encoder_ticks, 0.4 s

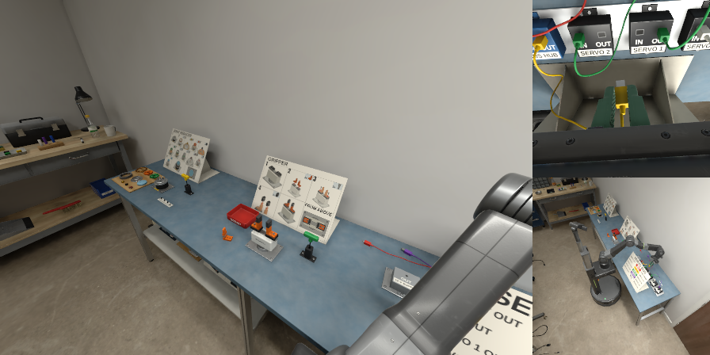R joints 27 56 43 -12 104 151, 541 -365 184, -45 0 -89, 2 -100 -1, 15. Torso joints 468. Base. Camera -94 50 686, 71 50 -50, 58 -82 0
2352,2690,2535,1908,3236,3771,15,468,0,0,2048

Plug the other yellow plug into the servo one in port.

2375,2823,2446,1877,3236,3771,0,469,0,0,2048
